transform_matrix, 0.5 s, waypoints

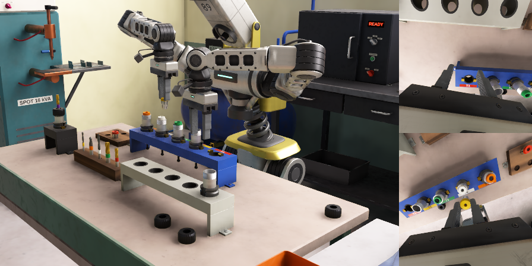R 303 -92 220, -1 -1 -100, -13 -99 1, 24. L 385 196 173, -1 0 -100, -12 -99 0, 53. Base. Camera 1236 1234 561, -61 -74 -28, -77 63 0
right matrix: 0.992 -0.126 -0.006 0.303 -0.126 -0.992 -0.007 -0.092 -0.005 0.008 -1.000 0.220; gripper: 0.024
left matrix: 0.993 -0.118 -0.006 0.385 -0.118 -0.993 0.000 0.196 -0.006 0.000 -1.000 0.173; gripper: 0.053
base: 0.000 0.000 0.000

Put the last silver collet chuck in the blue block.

right matrix: 0.992 -0.126 -0.004 0.309 -0.126 -0.992 0.001 0.071 -0.004 -0.001 -1.000 0.220; gripper: 0.000
left matrix: 0.925 0.381 -0.005 0.439 0.381 -0.925 -0.001 0.278 -0.005 -0.001 -1.000 0.171
